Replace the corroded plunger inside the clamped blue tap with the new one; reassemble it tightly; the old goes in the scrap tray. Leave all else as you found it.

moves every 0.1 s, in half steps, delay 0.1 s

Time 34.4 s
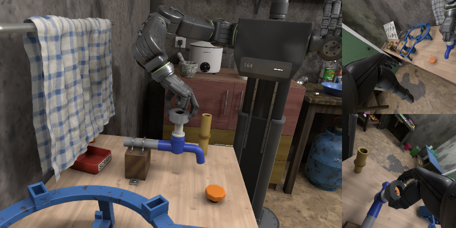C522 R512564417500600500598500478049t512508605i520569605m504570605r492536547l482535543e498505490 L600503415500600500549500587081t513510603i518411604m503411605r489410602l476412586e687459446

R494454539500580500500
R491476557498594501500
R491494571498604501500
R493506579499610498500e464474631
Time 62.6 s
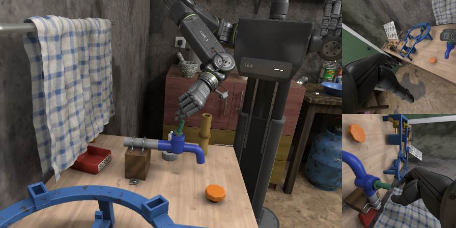C522 R511567416426568503496501400014t513521604i513558605m505536562r492534555l482533550e507490486 L600503415500600500549500587081t513510603i518411604m503411605r489410602l476412586e687459446

R516510506496496522500t500499500
R521514507494496529500t500499500
R523518506494496529500e544512457
R518520505494498524500e552504456
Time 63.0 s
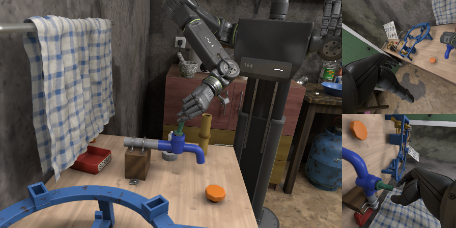C522 R514569417418557500499498400015t513520604i513558606m505536562r492534556l482533551e511492481 L600503415500600500549500587081t513510603i518411604m503411605r489410602l476412586e687459446

R512520505497498518500e546500464
R505520505e532504474
R501516504
R499514502
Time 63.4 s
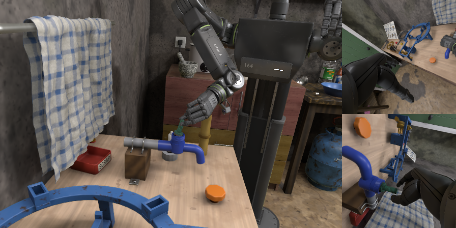C522 R515572417414550499500497400015t513520604i513558606m505536562r492534556l482533551e517492476 L600503415500600500549500587081t513510603i518411604m503411605r489410602l476412586e687459446

R501510502
hold
hold
hold
